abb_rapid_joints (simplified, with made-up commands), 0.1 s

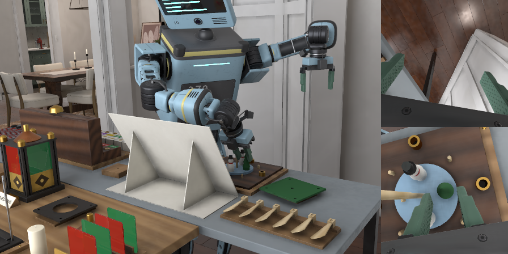R joints 100 18 -86 58 110 -80 95, 569 -63 81, -26 43 -87, 86 52 0, 36. L joints 146 61 -111 109 -73 93 -140, 450 330 281, 0 0 -100, 11 99 0, 110. Torso joints 437. Base. Camera 1871 -739 551, -91 33 -24, 35 93 -4
T_ROB_R: MoveAbsJ [100.2,18.1,-85.9,58.4,109.6,-79.8,94.8], v10, fine, tool0;
T_ROB_R: g_MoveTo 35.8;
T_ROB_L: MoveAbsJ [146.0,61.0,-110.7,109.3,-72.8,93.0,-140.2], v10, fine, tool0;
T_ROB_L: g_MoveTo 110.0;
Set_torso [437.5];
Set_base [0.0,0.0,0.0];

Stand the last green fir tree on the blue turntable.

T_ROB_R: MoveAbsJ [102.8,19.3,-84.3,57.6,110.6,-83.6,94.3], v300, fine, tool0;
Set_base [0.0,0.1,0.0];
